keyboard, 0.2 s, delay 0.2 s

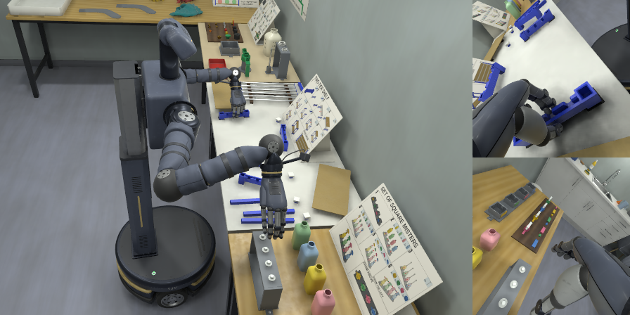R 181 879 790, 0 100 0, 14 0 -99, 96, tips 15 -12 123, 21 106 124, 4 106 125, -13 107 122, -28 104 102. L 79 1202 1840, 0 100 0, -27 0 96, 17, tips 15 -29 124, 24 -61 126, 7 -61 126, -10 -40 66, -22 -39 60. Base. Camera 1222, 5 63 77, 100 -8 0

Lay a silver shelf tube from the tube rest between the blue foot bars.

L> r16 x17 thumb 1 0 1 index -1 2 0 middle 0 1 0 ring 0 0 -2 little 1 0 -1
